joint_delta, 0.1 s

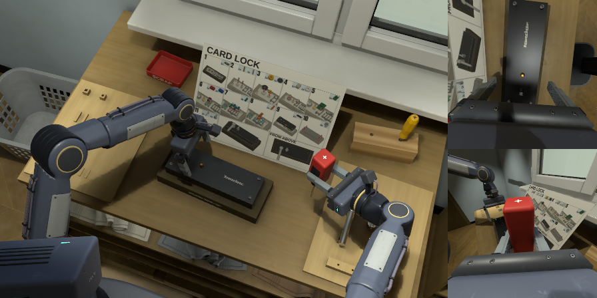R joints 60 32 46 77 33 70 -100, 545 -315 282, 43 85 -31, 89 -45 1, 42. L joints -18 47 4 71 -11 67 -68, 548 13 140, -2 -21 -98, -100 8 0, 110. Torso joints 422. Base. Camera -81 -298 1413, 46 17 -87, 36 -93 1

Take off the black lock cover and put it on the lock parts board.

R500500500500501501500490 L413567463457447521583500 B500500500
